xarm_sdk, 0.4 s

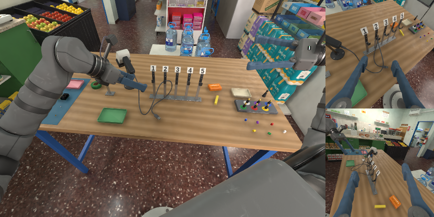R 413 -538 325, 79 59 -18, 61 -73 31, 124. L 549 -116 221, 22 -68 -70, -95 -30 0, 70. Camera 92 -32 565, 62 -27 -74, -40 -92 0
right.set_servo_cartesian([412.9, -538.3, 324.9, 120.0, -68.7, 98.3])
right.set_gripper_position(850)
left.set_servo_cartesian([548.8, -116.0, 221.4, 179.8, -45.7, -72.2])
left.set_gripper_position(479)

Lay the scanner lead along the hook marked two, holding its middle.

finish()
